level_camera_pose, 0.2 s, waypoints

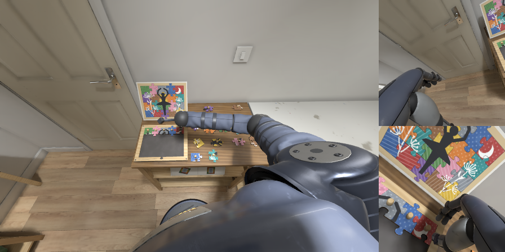R -48 639 465, 2 100 0, -7 0 100, 22, tips 15 28 125, 24 65 125, 6 66 125, -10 40 66, -21 39 59. L -451 313 42, 0 100 0, 44 0 -90, 96, tips 15 12 123, 21 -106 124, 4 -106 125, -13 -107 122, -28 -104 102. Base. Head -26 54. Camera 698, 0 81 59, 100 0 0
R488660366502600500493500600022t500500500i500500500m500500500r500500500l500500500 L387578261500600500544500410096t500500500i500500500m500500500r500500500l500500500 B500500500 E500500

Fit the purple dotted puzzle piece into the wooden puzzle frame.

R497659370501600499470501595022t500500499m500500499r500501500 L388578261500600500544500410096
